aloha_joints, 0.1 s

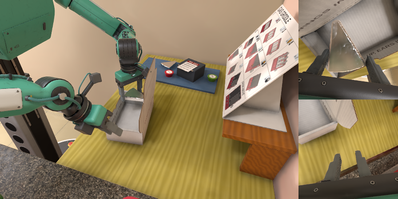R joints 94 63 -117 120 61 -37 -10, 563 -240 188, 44 36 -82, 90 -25 37, 30. L joints 48 20 -65 102 52 -104 33, 514 40 114, 1 0 -100, -58 -81 0, 76. Torso joints 813. Base. Camera 771 -601 617, -21 76 -61, 96 27 0
[0.843, 0.352, -1.127, 1.786, 0.912, -1.814, 0.570, 0.69, 1.640, 1.092, -2.040, 2.086, 1.072, -0.644, -0.172, 0.27, 0.813, 0.000, 0.000, 0.000]

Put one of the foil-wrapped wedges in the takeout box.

[0.884, 0.232, -1.171, 1.680, 0.906, -1.794, 0.474, 0.67, 1.640, 1.092, -2.040, 2.086, 1.073, -0.644, -0.172, 0.27, 0.813, 0.000, 0.000, 0.000]
